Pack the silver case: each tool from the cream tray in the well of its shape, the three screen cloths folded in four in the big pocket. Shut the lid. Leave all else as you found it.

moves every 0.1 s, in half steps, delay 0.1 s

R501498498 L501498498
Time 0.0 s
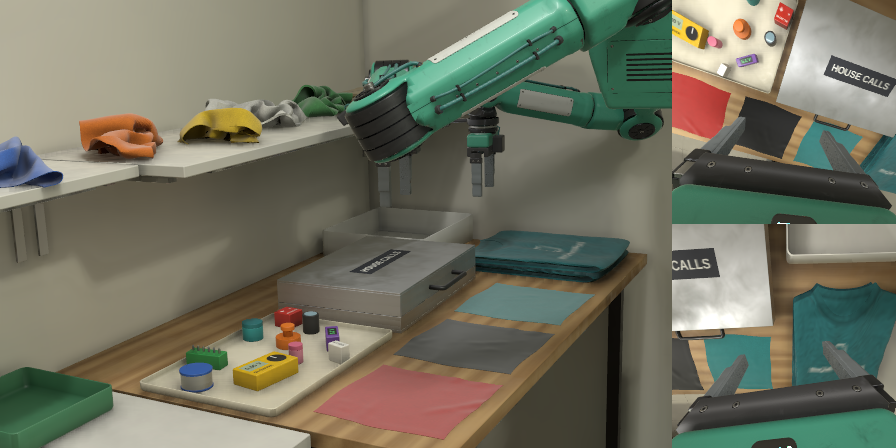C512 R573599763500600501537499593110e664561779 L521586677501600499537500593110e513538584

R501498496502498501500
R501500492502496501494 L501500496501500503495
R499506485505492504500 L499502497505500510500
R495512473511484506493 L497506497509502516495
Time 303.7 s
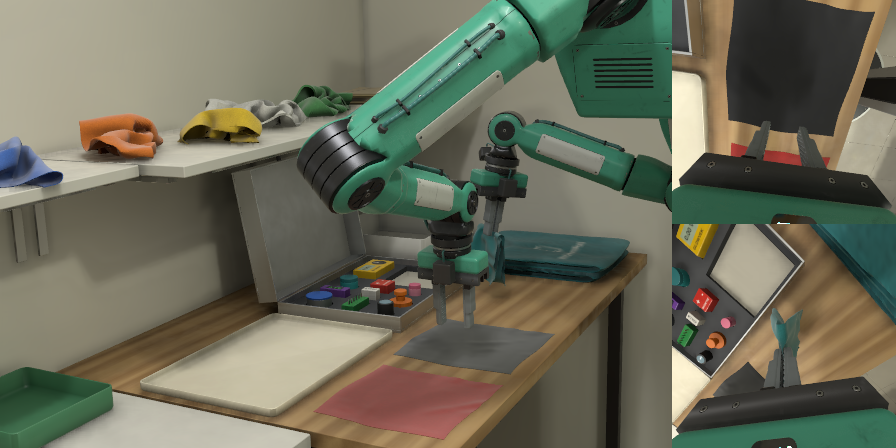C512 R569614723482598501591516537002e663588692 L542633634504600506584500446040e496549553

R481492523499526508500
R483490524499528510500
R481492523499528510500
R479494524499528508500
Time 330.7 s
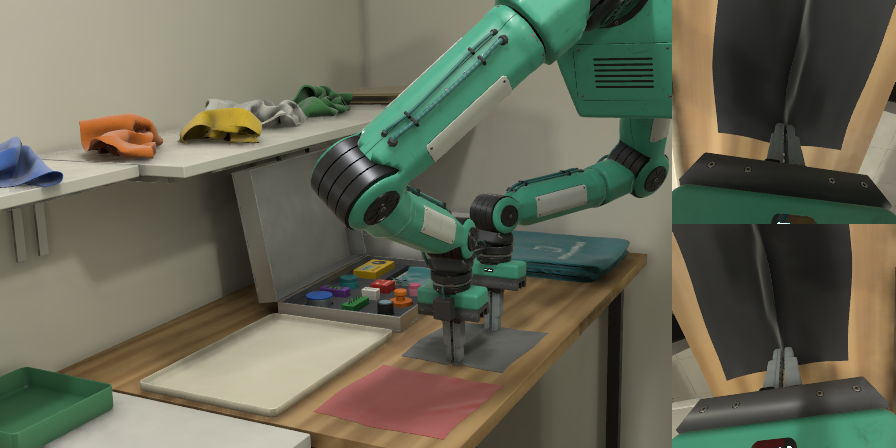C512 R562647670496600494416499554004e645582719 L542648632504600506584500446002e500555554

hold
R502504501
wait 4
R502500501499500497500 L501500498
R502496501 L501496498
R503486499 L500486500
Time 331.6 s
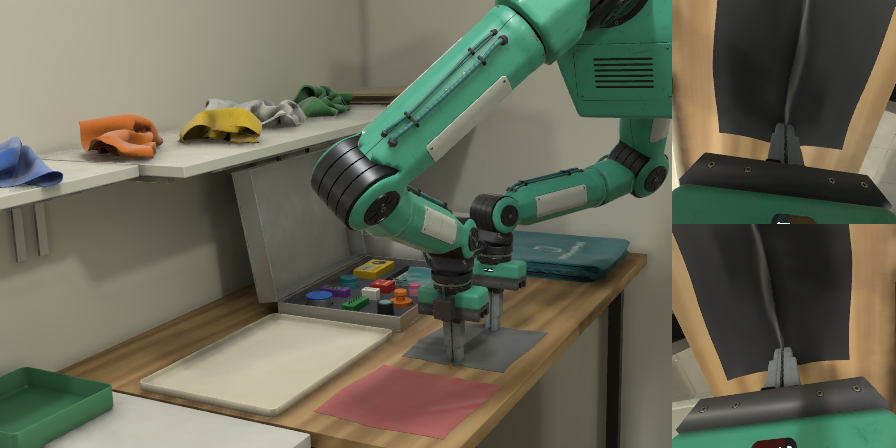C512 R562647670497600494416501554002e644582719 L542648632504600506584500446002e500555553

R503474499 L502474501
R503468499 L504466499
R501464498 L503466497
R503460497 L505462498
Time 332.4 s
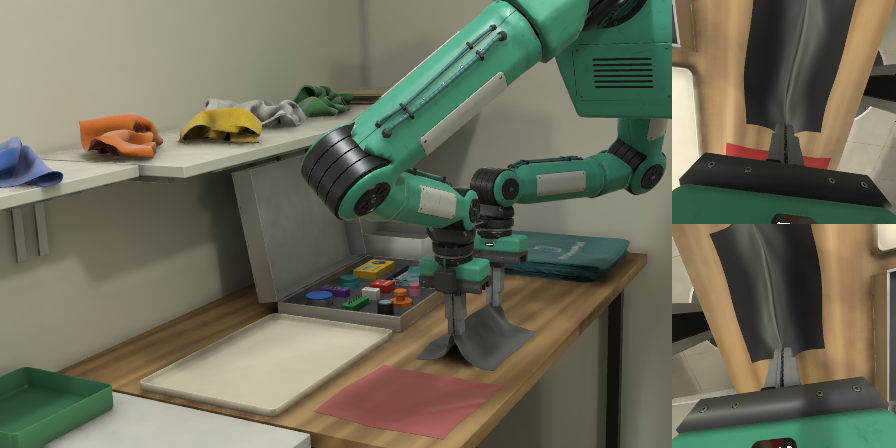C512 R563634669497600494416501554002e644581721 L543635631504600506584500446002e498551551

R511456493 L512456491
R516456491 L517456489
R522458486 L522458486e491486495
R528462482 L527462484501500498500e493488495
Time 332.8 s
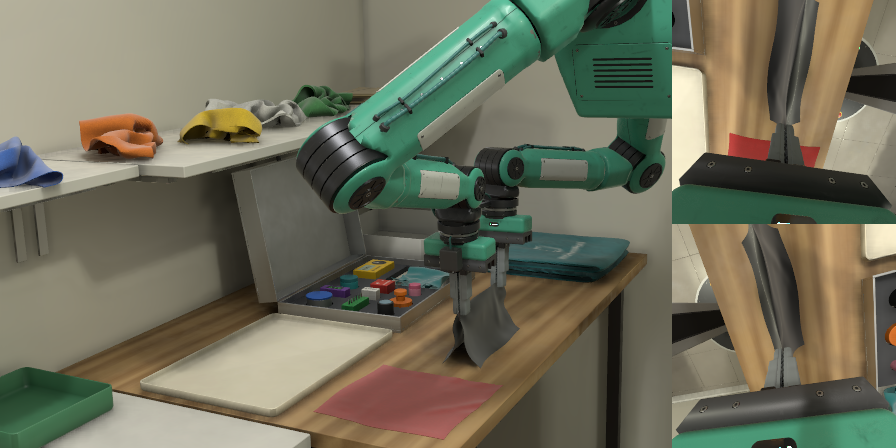C512 R565625668497600494416500554002e644580722 L545626630504600506584500446002e496548550

R532468482501498498500 L532468482
R533482480499498496500 L533484480499500497500
R531496479496500494500 L531498479497500497500
R524508485496500494500 L524508485496500494500
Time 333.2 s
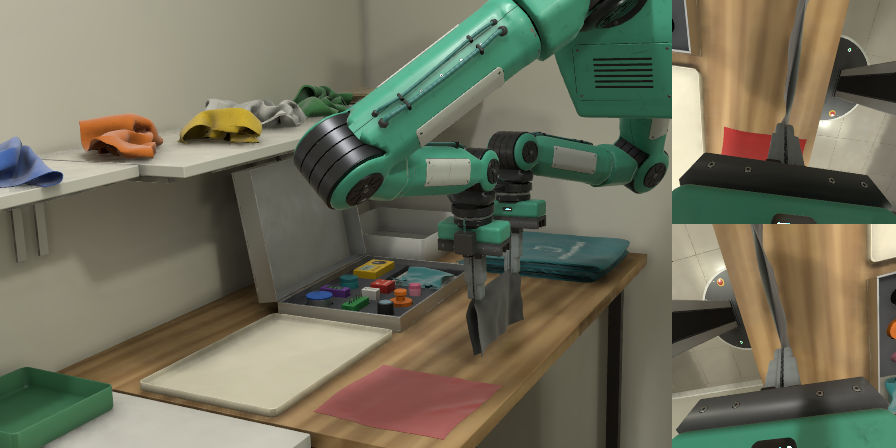C512 R571618664498600494415502553002e646580722 L551619626505600506584499446002e496547548

R513514492496500494500 L515514493496500494500
R506518496496500492500 L505518498496500492500
R500518500494500492500 L499518502494500492500
R491520507494500492500 L490520505494500492500
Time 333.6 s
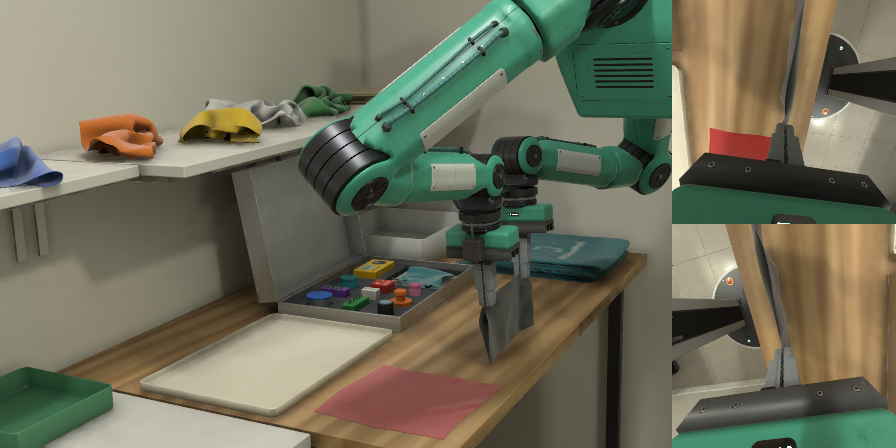C512 R574621662503600490416507553002e647581721 L554622624510600503584493446002e497549548

R483522511493500491500 L483522511495500490500
R478524514493500489500 L478522514493500489500
R476524515491500488500 L475524517491500488500
R475524517491500488500 L475524517492500487500
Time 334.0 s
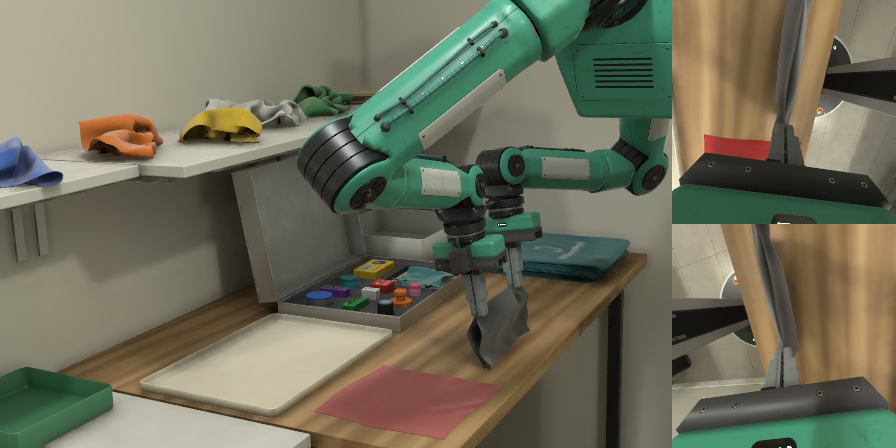C512 R571626664510598486416516553002e644581721 L551627626517599498583485447002e496548550

R475524517491500488500 L477524517492500487500
R475524517493500489500 L475522517493500489500
R475524517493500489500 L475524517493500489500
R473524516493500489500 L475524517493500489500
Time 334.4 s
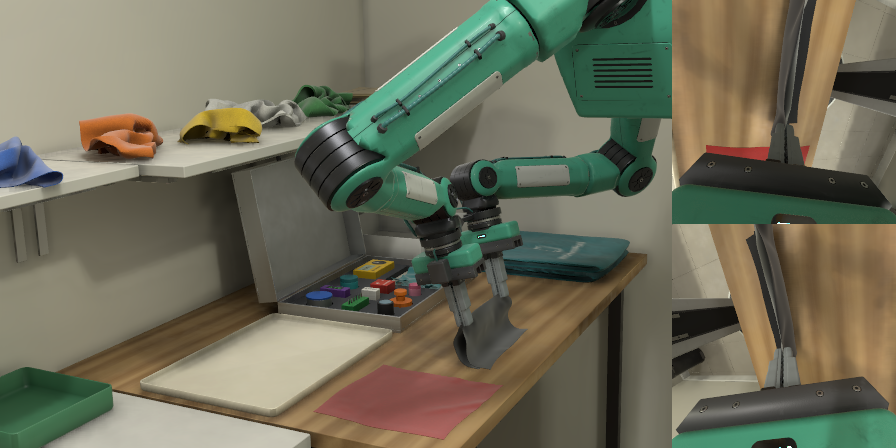C512 R565632668519596480418527551002e638581720 L545632630526596492581474448002e496548554

R475524517493500489500 L472522518493500489500
R472522518493500489500 L472520518493500489500
R472522518493500489500 L472522518493500489500
R472522518493500489500 L472522518493500491500
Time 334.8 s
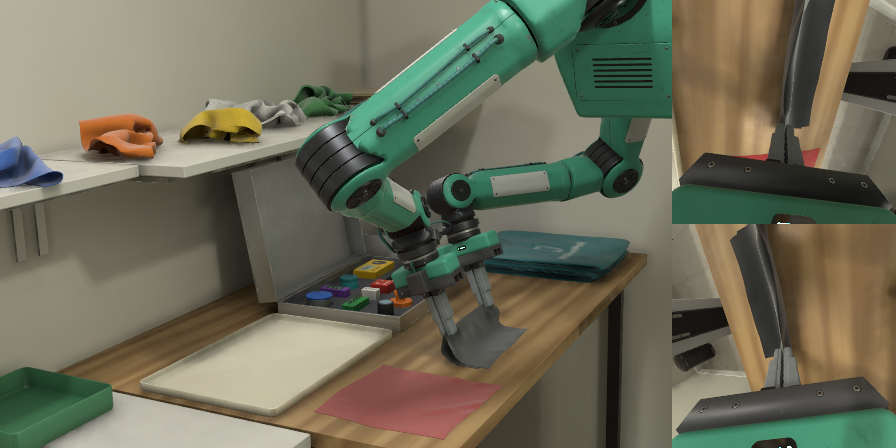C512 R558638672528592474422538549002e629581719 L538638634535593487578463450002e496550560

R475522517494500492500 L474522518494500492500
R477520517494502492500 L476520515494500492500
R479518512494502492500 L481518512494500492500
R487512508498500495500 L487510508e500500523
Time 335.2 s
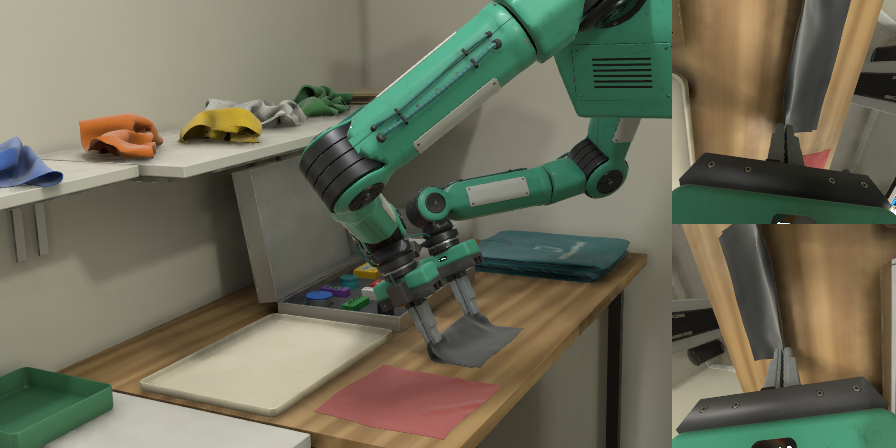C512 R553642676534589470425545548002e623581718 L533643638541590483576456452002e497552565

R494504504 L494504504499500497500
R499500502500500500500 L497500501
hold
hold
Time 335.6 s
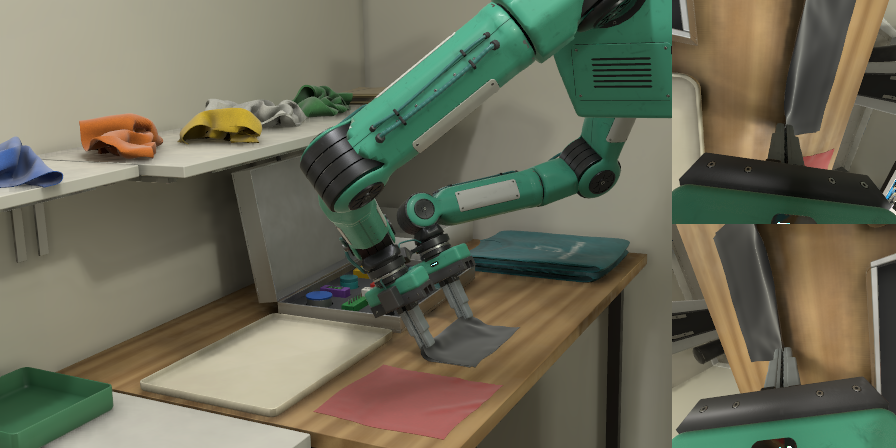C512 R551644677536588469426547547002e620581717 L531644639543588481574453452002e497552568

hold
R501498498500500500518 L501500498500500500518
hold
hold
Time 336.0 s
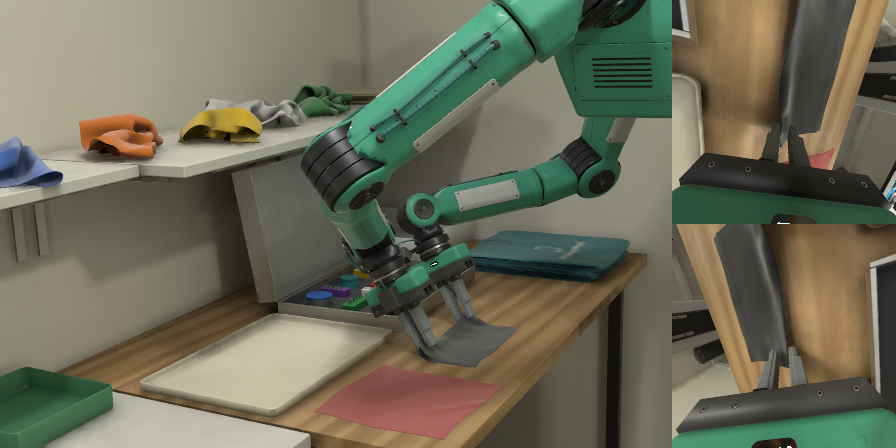C512 R551644677536588469426548547020e620581717 L531645639543588481574453452020e497552568

R502500501
R502498501 L502498501
R499494502 L500496500
R497486503 L500494500
R493478508 L497490501
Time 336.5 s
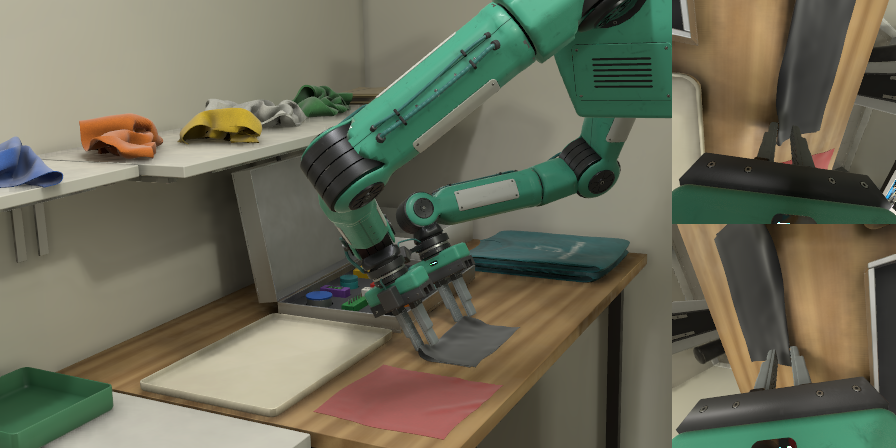C512 R550643677536588469426548547020e620580717 L531644639543588481574453452020e497552568

R490470509 L495484502
R488466509502502501500 L492478504
R489470502504508501500 L490476503
R494478494506518500500 L490474503
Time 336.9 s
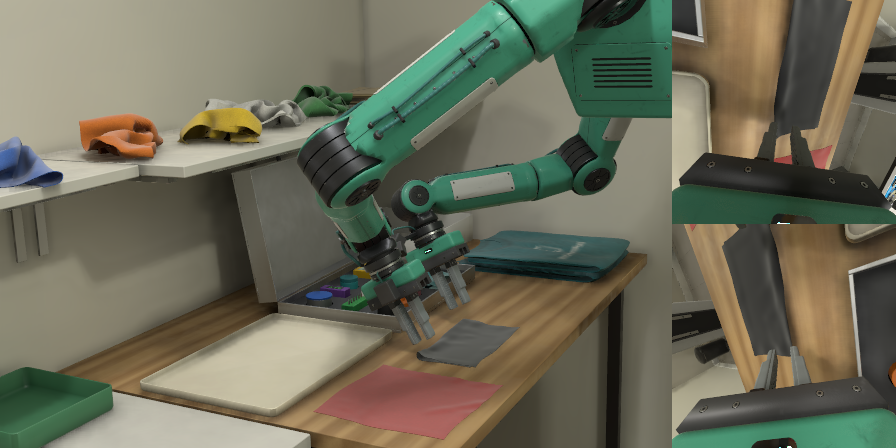C512 R548637679535588469426547549020e619579719 L529641640543588481574453452020e496550567

R500488483509526499500 L489476496499500502500
R502494475511530500500 L488480485501500503500
R501496473512532502500 L487484472504500506500
R501496473512534502500 L486490457506500508500
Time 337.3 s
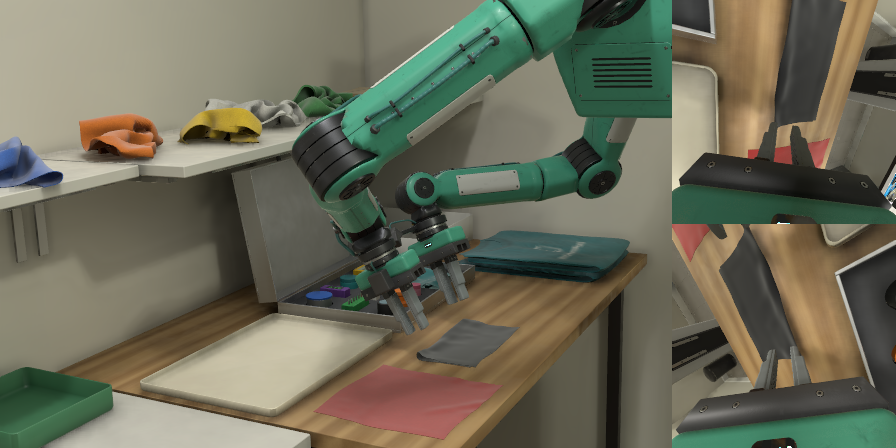C512 R547635675529590469438543565020e621581717 L526636638542589482575455452020e494548565

R501496473513534500500 L485494446505500510500
R503498473513534500500 L485498440507500511500
R502498475513534500520 L484498437507500511514
R502496475512534502500e518516468 L483498435507500511500e498474434
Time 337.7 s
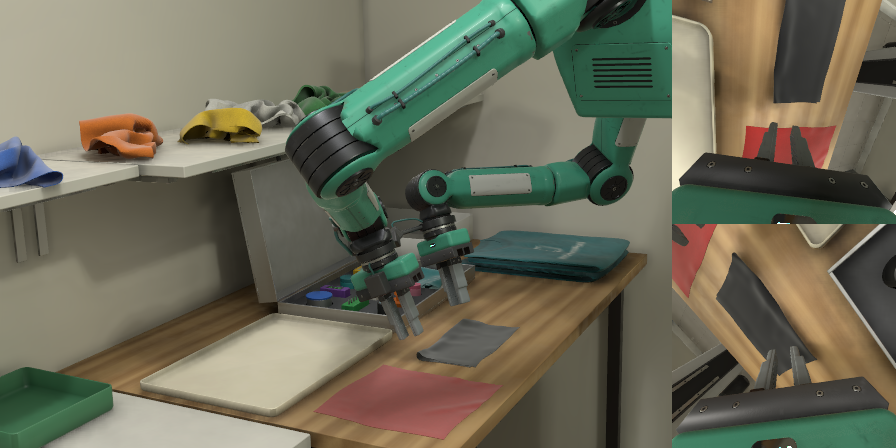C512 R547634670521593471456535583020e625584712 L522636626535593486578463450023e493544553

R502496475512534502500 L484498437507500511500e499472436
R502498475513534500500 L484498437507500511500
R502498475513534500500 L484498437507500511500
R502496475512534502500 L484498437507500511500
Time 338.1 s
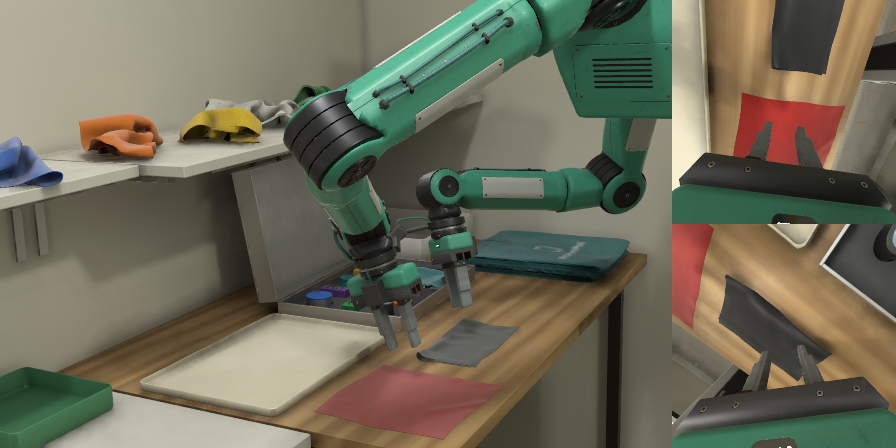C512 R547634664512596476482526595040e630587704 L518635611526596492581473448034e494537534

R504496476512534502500 L484498437507500511500
R504496476513534500500 L486496438507500511500
R504496476513534500500 L486496438506500513500
R504498478513534500500 L484498437506500513500
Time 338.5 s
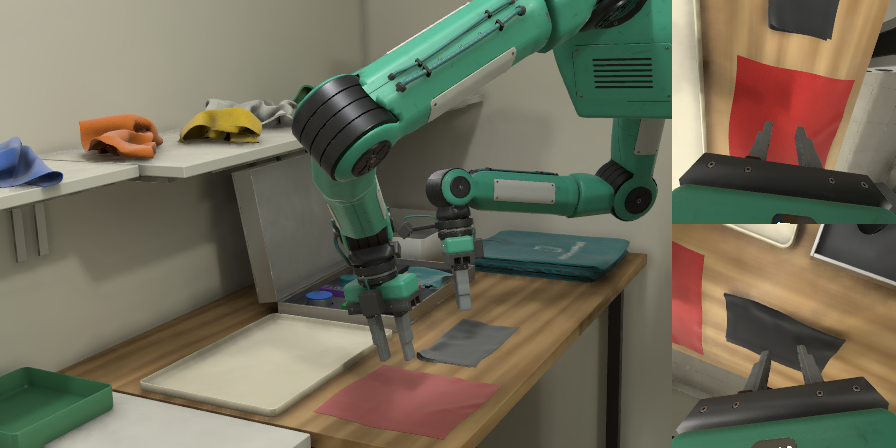C512 R548633659507598482504518598040e632589698 L515635599519598496583482447034e497533524

R504498478512534502500 L484498437507500511500
R505498480512534502500 L484496437507500511500
R506498483513534500500 L485496440507498511500
R507502487513534500500 L487496442507498511500
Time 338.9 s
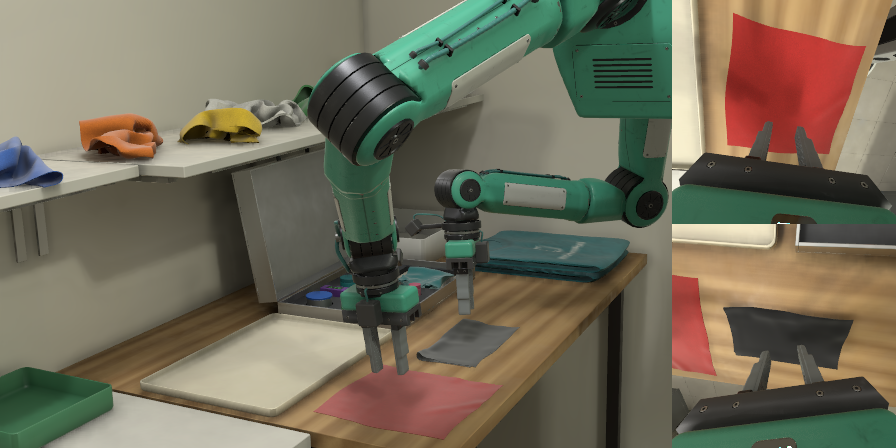C512 R548633654502599490529509595040e635591690 L511635585511599501584491447034e502527510

R506506494513532500500 L488496451505500510500
R505508498512528502500 L491496461504500508500
R506506502510522501500 L494498475502500505500
R504502501504514499500 L498498487
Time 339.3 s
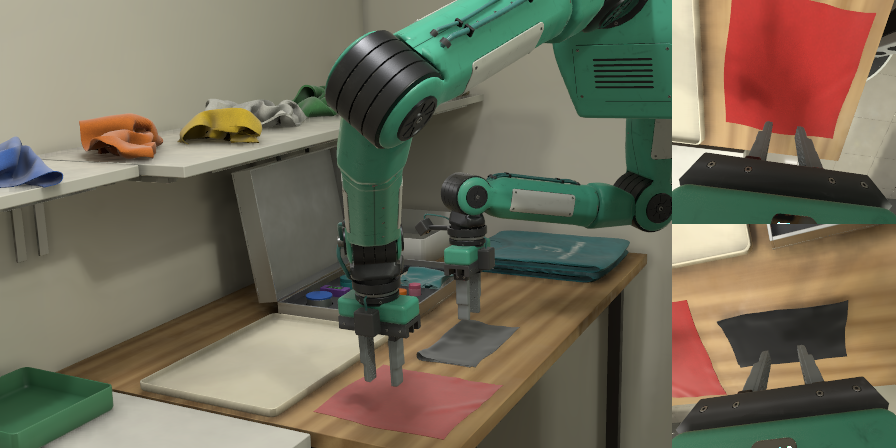C512 R549634653500600499550501587040e637592683 L508634575505600505585499447034e507521501

R504500501502506501500
R502500501
L502498501
hold
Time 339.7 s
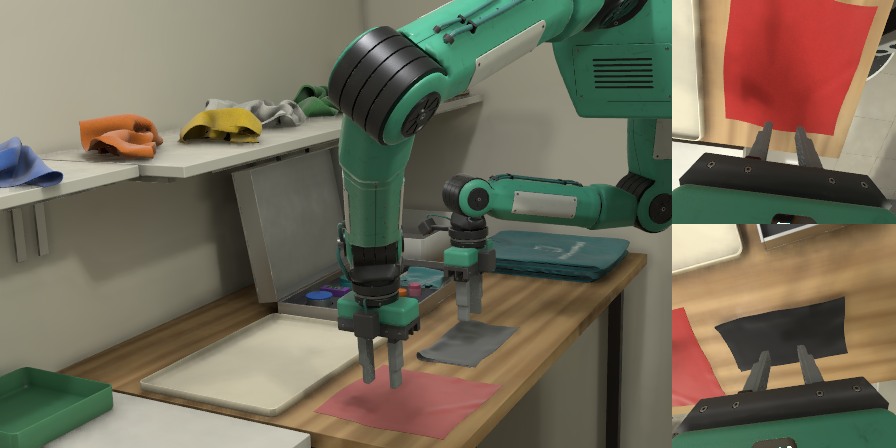C512 R549635653500600500554500584040e637592682 L508634574504600506585499447034e508520500

hold
R502502501
R501506503
R499518504500496500500
R498530506500494500500
